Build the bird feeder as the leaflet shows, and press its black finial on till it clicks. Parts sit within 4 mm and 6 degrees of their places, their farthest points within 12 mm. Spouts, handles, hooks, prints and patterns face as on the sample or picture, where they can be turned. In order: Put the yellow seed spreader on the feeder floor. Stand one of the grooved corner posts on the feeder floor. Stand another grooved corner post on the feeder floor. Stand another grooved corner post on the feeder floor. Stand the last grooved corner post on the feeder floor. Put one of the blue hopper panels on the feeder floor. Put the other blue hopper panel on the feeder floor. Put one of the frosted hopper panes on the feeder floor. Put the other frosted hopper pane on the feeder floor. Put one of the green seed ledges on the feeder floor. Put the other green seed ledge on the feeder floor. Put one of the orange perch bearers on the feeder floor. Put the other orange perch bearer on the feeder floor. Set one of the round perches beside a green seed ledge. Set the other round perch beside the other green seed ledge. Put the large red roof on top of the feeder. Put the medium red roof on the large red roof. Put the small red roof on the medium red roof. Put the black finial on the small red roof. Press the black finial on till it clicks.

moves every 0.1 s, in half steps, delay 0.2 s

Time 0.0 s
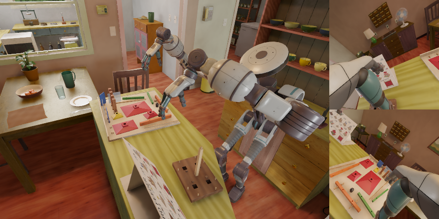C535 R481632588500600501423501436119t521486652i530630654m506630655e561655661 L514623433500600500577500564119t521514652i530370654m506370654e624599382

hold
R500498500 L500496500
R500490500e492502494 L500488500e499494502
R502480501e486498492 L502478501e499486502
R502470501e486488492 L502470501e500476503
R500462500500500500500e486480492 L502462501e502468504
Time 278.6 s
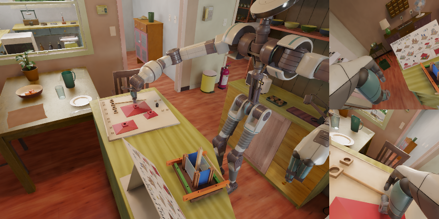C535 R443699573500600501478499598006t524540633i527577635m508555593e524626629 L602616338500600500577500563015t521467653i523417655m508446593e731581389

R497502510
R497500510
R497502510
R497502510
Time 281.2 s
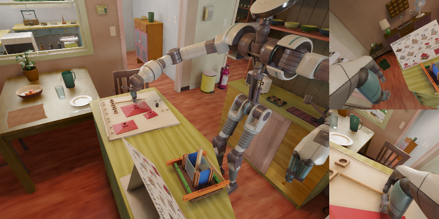C535 R442700577500600501478499598000t524543632i528567635m509554591e524626632 L602616338500600500577500563015t521467653i523417655m508446593e731581389

R504448491500496500500i501494497m500500496
R509442477500492500500t500505498m500500496
R522456447500480500500m500500496
R536480415501468498500e490494483
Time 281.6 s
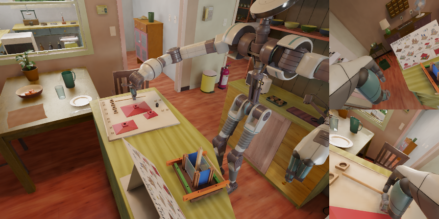C535 R443692576500600501476499597000t525544633i528567635m509554586e524622633 L602616338500600500577500563015t521467653i523417655m508446593e731581389

R542494399501464498500m500500496e489500474
R541494398500462500500e490502470
R541494401500462500500e491504468
R541496401498462499500m500501498e491504466
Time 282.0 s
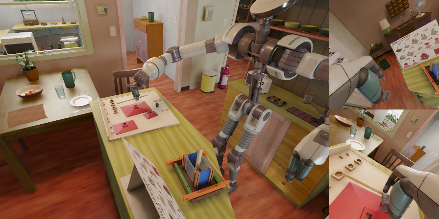C535 R451687555499600502451498587000t524544633i528567635m509555581e522622628 L602616337500600500577500563015t521467653i523417655m508446593e731581389

R543498402498464499500e490506463
R542494399500464500500e490504460
R542496399498462499500e491504458
R541496401498462499500e492504457
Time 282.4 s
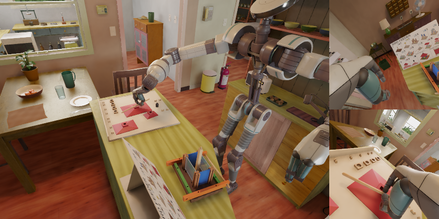C535 R460686533499600502429498571000t524544633i528567635m509556579e519623620 L602616338500600500577500563015t521467653i523417655m508446593e731581389

R541496401498462499500e492504454
R541496401500462500500e491502451
R541496401499462502500e491500451
R542494399497464500500e493500450
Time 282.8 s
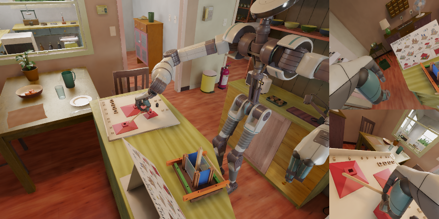C535 R469686511500600502412499547000t524544633i528567635m509556579e517624609 L602616338500600500577500563015t521467653i523417655m508446593e731581389

R544498401498464499500e494502448
R541494401498462499500e495500446
R541494401498462499500e498498446
R541496401497462500500e499498444
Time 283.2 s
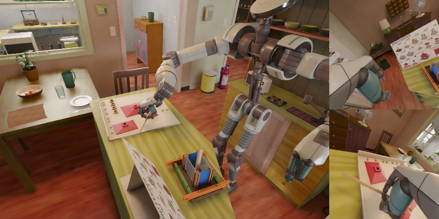C535 R478685489499600502402499521000t524544633i528567635m509556579e516624597 L602616338500600500577500563015t521467653i523417655m508446593e731581389

R541496401497462500500e500498443
R541498401500462500500e500498440
R541496401498464499500e501496438
R540502405498466499500e505498444
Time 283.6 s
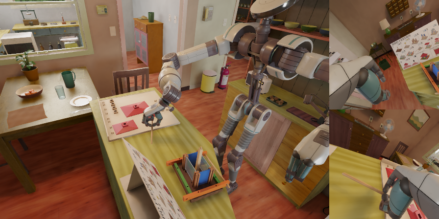C535 R486684470499600502400499496000t524544633i528567635m509556579e516623584 L602616338500600500577500563015t521467653i523417655m508446593e731581389

R528526429497472500500e509510457
R519552454497482500500e512522474
R509558482498492499500
R500542497
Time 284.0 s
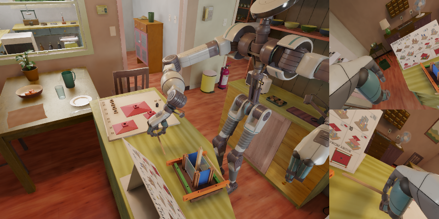C535 R494690451499600502404500472000t524544633i528567635m509556579e517625573 L602616337500600500577500563015t521467653i523417655m508446593e731581389

R499522502
R500510503
hold
hold
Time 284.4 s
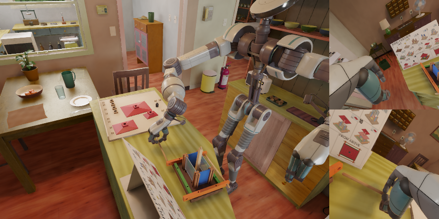C535 R494695451500600501404500471000t524544633i528567635m509556579e519628573 L602616338500600500577500563015t521467653i523417655m508446593e731581389

Rt500504499i501494496m499497499
hold
hold
Rm500498500
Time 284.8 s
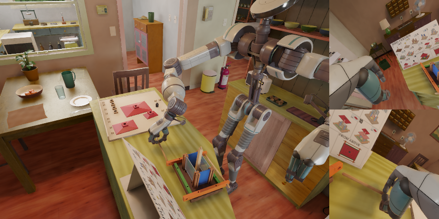C535 R494695451500600501404500471000t524544633i528567635m508553578e519628573 L602616338500600500577500563015t521467653i523417655m508446593e731581389

hold
Rt500505498m500499501
hold
hold
hold
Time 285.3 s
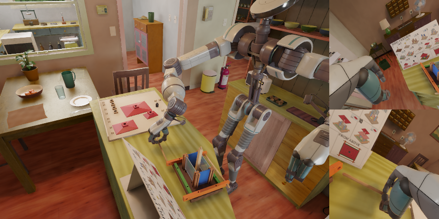C535 R494695451500600501404500471000t524544633i528567635m508551579e519628573 L602616338500600500577500563015t521467653i523417655m508446593e731581389

R501498498497500500500
R500498497496500499500
R500498497495498496500
R500496497495498496500
R499496494494498498500
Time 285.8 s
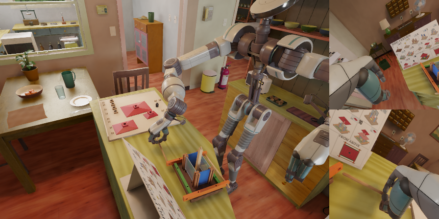C535 R494695450501600499405500470000t524544633i528567635m508551579e519628574 L602616338500600500577500563015t521467653i523417655m508446593e731581389

R502496491494500498500
R503498490496500499500
R503500490
R504500491
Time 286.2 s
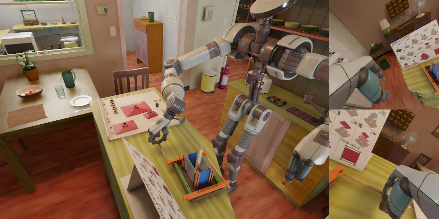C535 R494694448502600495405500470000t524544633i528567635m508551579e519629574 L602616338500600500577500563015t521467653i523417655m508446593e731581389

R506500489
R504500488
R504500488
R504500491
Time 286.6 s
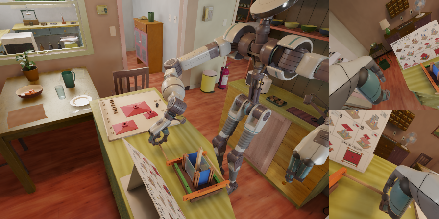C535 R495694446502600495405500470000t524544633i528567635m508551579e519629572 L602616338500600500577500563015t521467653i523417655m508446593e731581389

R504500491
R504500491
R503500492
R501500496
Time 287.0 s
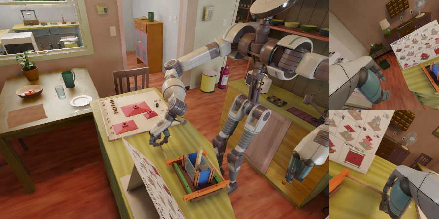C535 R496694444502600495405500470000t524544633i528567635m508551579e520629570 L602616338500600500577500563015t521467653i523417655m508446593e731581389

hold
hold
R506500485e502494484
R512500467e505494466
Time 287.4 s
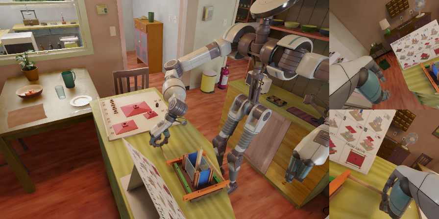C535 R496694443502600495405500470000t524544633i528567635m508551579e520629569 L602616338500600500577500563015t521467653i523417655m508446593e731581389

R519500452e511498451
R522502444e515504446
R523500439e519502442
R524500441e519500442
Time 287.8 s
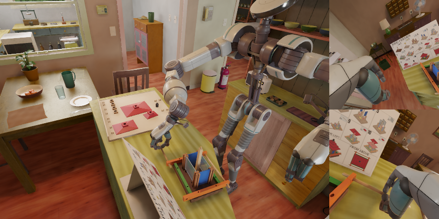C535 R499695435502600495405500470000t524544633i528567635m508551579e522629560 L602616338500600500577500563015t521467653i523417655m508446593e731581389

R523498442e520498443
R522500444e522500444
R519498452e520500453
R515500464e515500466
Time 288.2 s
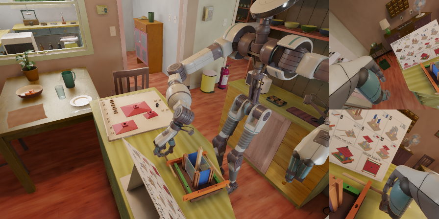C535 R504695422502600495405500470000t524544633i528567635m508551579e527629547 L602616338500600500577500563015t521467653i523417655m508446593e731581389

R506500482e508500483
R502500494e504500495
R499500502
hold
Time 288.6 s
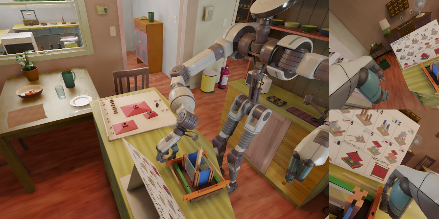C535 R506695416502600495405500470000t524544633i528567635m508551579e529629542 L602616337500600500577500563015t521467653i523417655m508446593e731581389

Rt500504498i501495497m500499501
Rt500501499i500498499m500499500
Rt500499500i500501500m500501500
Rm500501499
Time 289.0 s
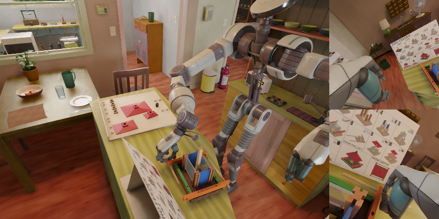C535 R506695416502600495405500470000t524544633i528567635m508551580e529629542 L602616338500600500577500563015t521467653i523417655m508446593e731581389

Rt500499500i500501500
Rt500498500i500502500
Rt500496500i499503500
Rt500494500i499508500m500500505
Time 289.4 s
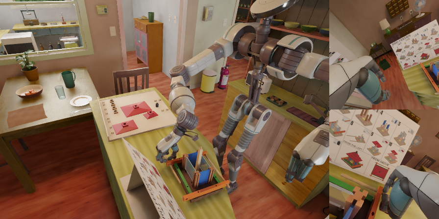C535 R506695416502600495405500470000t524543633i527568635m508552579e529629542 L602616338500600500577500563015t521467653i523417655m508446593e731581389

Rt500496500m501500507
Rt500499501i499505500m501500508
Rt500501501i500502500m501501507
Ri500501500m500502506
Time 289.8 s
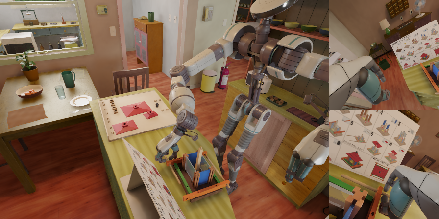C535 R506695416502600495405500470005t524538633i527576635m508551584e529629542 L602616338500600500577500563015t521467653i523417655m508446593e731581389

R500498500t500501500m500503505
R500486500
R498472503
R493462522502498501500
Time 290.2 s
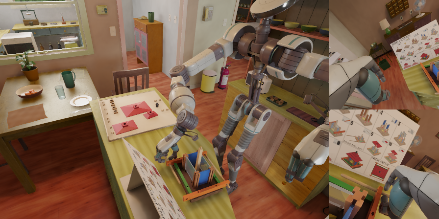C535 R506694416502600495405500470006t524539634i526577635m509554592e529629542 L602616338500600500577500563015t521467653i523417655m508446593e731581389

R487462545504496501500
R478470566506496502500e467478555
R475476574508496503500e467476561
R479484562508496503500
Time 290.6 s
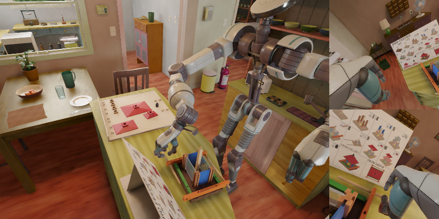C535 R504686422501600497405499468006t524539633i526577635m509554592e523625550 L602616337500600500577500563015t521467653i523417655m508446593e731581389

R486488539507496500500
R494496518
hold
R500502500500500500500
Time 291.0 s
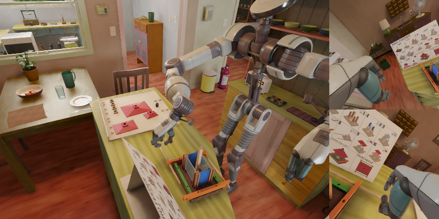C535 R500683435499600501406499465006t524539633i526577635m509554592e520622558 L602616338500600500577500563015t521467653i523417655m508446593e731581389

R500500500
hold
Rt500496505i499506507m499500506
Rt500483515i500522517m498504525
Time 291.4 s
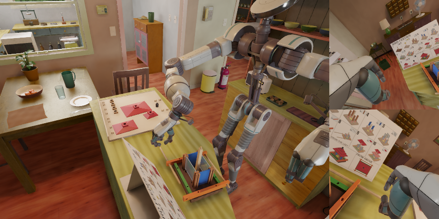C535 R500683434499600501406499465006t524539633i526577635m509554592e520622559 L602616337500600500577500563015t521467653i523417655m508446593e731581389

Rt502463520i502540519m498530551
Rt497458513i504541510m499558552
Rt499465504i504527501m502569534
Rt497481498i506509499
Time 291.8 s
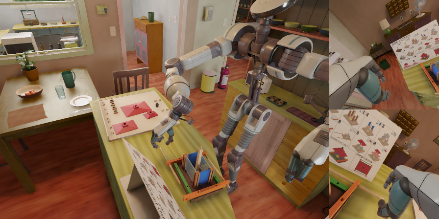C535 R500683434499600501406499465055t525513652i527610656m507568633e520622558 L602616338500600500577500563015t521467653i523417655m508446593e731581389

Ri505506499m502524501
hold
hold
hold
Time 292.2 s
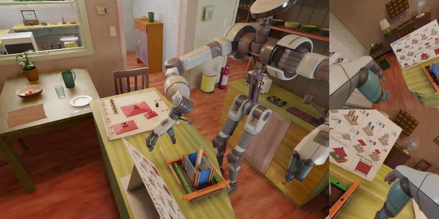C535 R500683434499600501406499465119t522487652i533628654m509629655e520622558 L602616338500600500577500563015t521467653i523417655m508446593e731581389

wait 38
R498504499t500508501i500494501m500497500
R498508499500498500500t500512501i500491501m500493500
R498508499500496500500t500513501i500489500m500490500
R496508499500496500500t500512500i500490500m500489500
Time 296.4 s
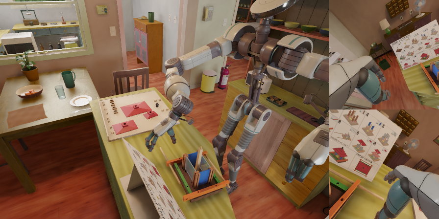C535 R500684434499600501406499465116t522491653i534626655m509629654e520623558 L602616338500600500577500563015t521467653i523417655m508446593e731581389

R496508499t500511500i500490500m500489500
R498508499500498497500t500511500i500490500m500489500
R500508500t500511500i500489500m500489500
R500508500500498500500t500511500i500489500m500489500
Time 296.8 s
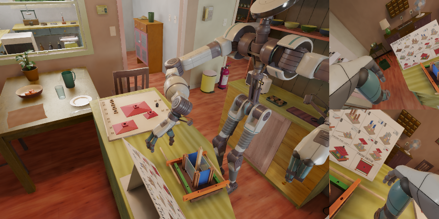C535 R499685434499600501407500463087t522506653i534612655m509615654e520623559 L602616338500600500577500563015t521467653i523417655m508446593e731581389

R500508500t500511500i500489500m500489500
R498506499t500509500i500489500m500489500
R500508500t500508500i500489500m500489500
R500508500t500508500i500489500m500489500
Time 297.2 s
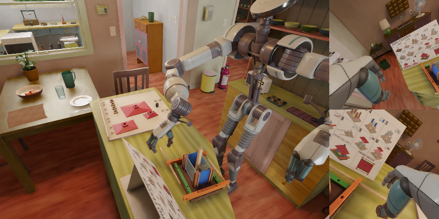C535 R499687434500600501408500462057t522521653i534597655m509599654e520624559 L602616338500600500577500563015t521467653i523417655m508446593e731581389

R500508500t500508500i500489500m500489500
R500508500t500509500i500489500m500489500
R500508500t500509500i500495500m500489500
R500506500t500509500i500495500m500495500
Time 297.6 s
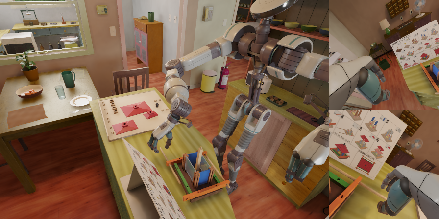C535 R499689434500600501408500462036t522529653i534585655m509587654e521625559 L602616338500600500577500563015t521467653i523417655m508446593e731581389

R500506500t500503500i500496500m500495500
R500508500t500503500m500497500e497498500
R500508500e497498500
R500506500t500507498i499497499m500496499
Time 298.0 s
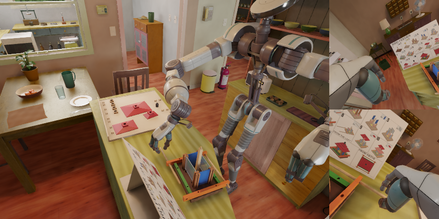C535 R499690434500600501408500462021t522537653i534578655m509579655e521625559 L602616338500600500577500563015t521467653i523417655m508446593e731581389

R500502500t500501500i500499500m500499500
R500502500
Ri500501500
Ri500501500m500501500
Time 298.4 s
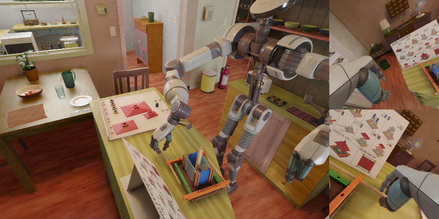C535 R499691434500600501408500462015t522540653i534576655m509576654e521626559 L602616338500600500577500563015t521467653i523417655m508446593e731581389

Rt500501500i500498500m500499500
Rt500505500i500496500m500495500
Ri500495500
Rt500505500i500495500m500495500
Rt500505500i500495500m500495500
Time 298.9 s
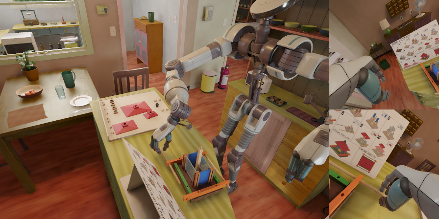C535 R499691434500600501408500462008t522543653i534572655m509572655e521626559 L602616338500600500577500563015t521467653i523417655m508446593e731581389

Rt499500500i500495500m500495500
Rt500505498i500498499m500498499
Rt501513496i499495498m500496497
Rt502522492i498493496m499493495
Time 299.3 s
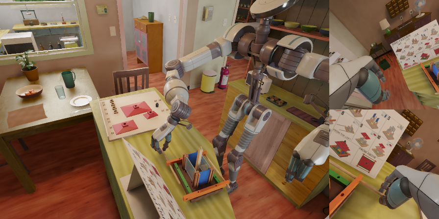C535 R499691434500600501408500462006t522543653i534569655m509569655e521626559 L602616338500600500577500563015t521467653i523417655m508446593e731581389

Rt502521492i498491496m499492495
Rt502521492i498490496m499490495
Rt502520493
hold
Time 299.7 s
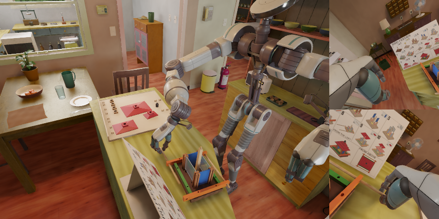C535 R499691434500600501408500462003t522546653i534570654m509570654e521626559 L602616338500600500577500563015t521467653i523417655m508446593e731581389

Rm499490496
hold
Rt503520493i498489496
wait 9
R508500486500502500500
R517502470500504500500
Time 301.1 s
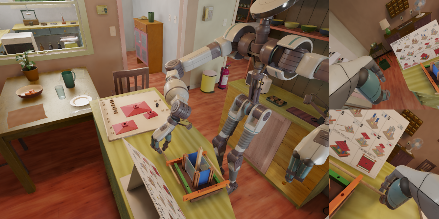C535 R499691434500600501408500462003t522546653i534570654m509570654e521626559 L602616338500600500577500563015t521467653i523417655m508446593e731581389

R522502454500504500500
R521502448e519498447
R519500452e517494453
R513498465
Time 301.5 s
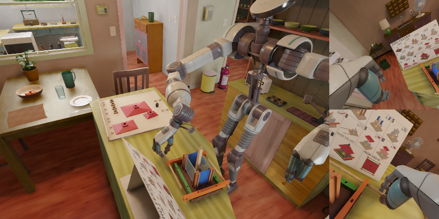C535 R503692425500600501407501464003t522546653i534570654m509570654e524626549 L602616338500600500577500563015t521467653i523417655m508446593e731581389

R508500483
hold
hold
hold
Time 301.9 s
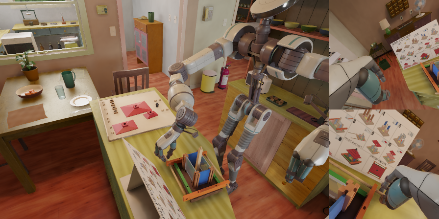C535 R505692421500600502407500464003t522546653i534570654m509570654e526626545 L602616338500600500577500563015t521467653i523417655m508446593e731581389

R501500498
R502500494
R503500492
R504500491
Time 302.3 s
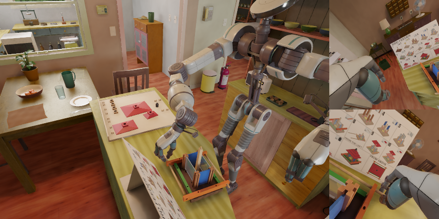C535 R505692420500600501407500464003t522546653i534570654m509570654e526626544 L602616338500600500577500563015t521467653i523417655m508446593e731581389

R504500491
R504500488
R504500488
R504500491
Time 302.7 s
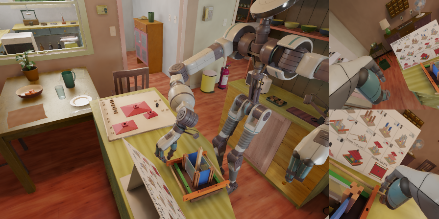C535 R506692418500600501407500464003t522546653i534570654m509570654e528626542 L602616338500600500577500563015t521467653i523417655m508446593e731581389

hold
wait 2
Rt502512496i499493497m500494497
Rt500502500i500499500m500499500
Rt500499500i500501500m500501500
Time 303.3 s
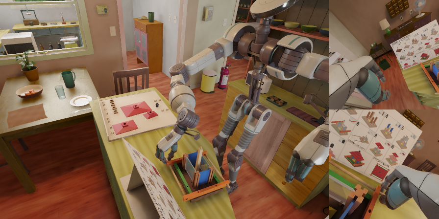C535 R506692417500600501407500464004t522546653i534570654m509570654e528626541 L602616338500600500577500563015t521467653i523417655m508446593e731581389

hold
Rt500500499i500501500m500501500
Ri500501500m500501500
Rt500497500i500505500m500504500
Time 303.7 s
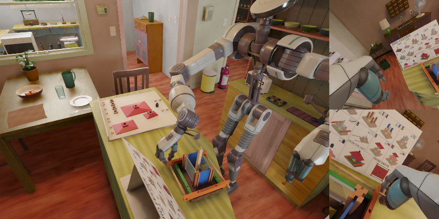C535 R506692417500600501407500464007t522543653i534571655m509571655e528626541 L602616338500600500577500563015t521467653i523417655m508446593e731581389

Rt500496500i500505500m500504500
Rm500504500
hold
R498500503
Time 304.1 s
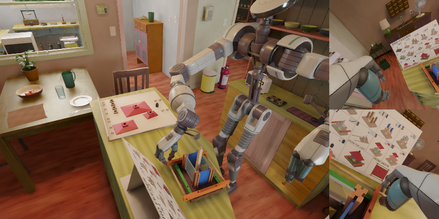C535 R506692417500600501407500464015t522540653i534576655m509575655e528626541 L602616338500600500577500563015t521467653i523417655m508446593e731581389

R494500515i499500500
R489500529
R485500541e481498538
R488500543e482496541
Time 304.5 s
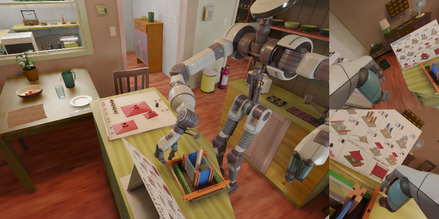C535 R505692420500600501407500464016t522540653i534576655m509576655e527627544 L602616337500600500577500563015t521467653i523417655m508446593e731581389

R500498537e485500536
R513498527e491502526
R521500516
R517498508
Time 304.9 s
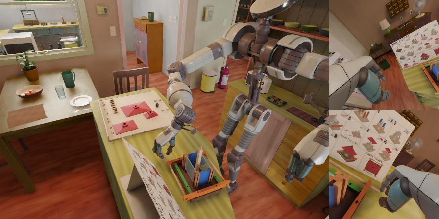C535 R505692428500600501407500464016t522539653i533576655m509576655e523626552 L602616338500600500577500563015t521467653i523417655m508446593e731581389

R510500503
hold
hold
hold
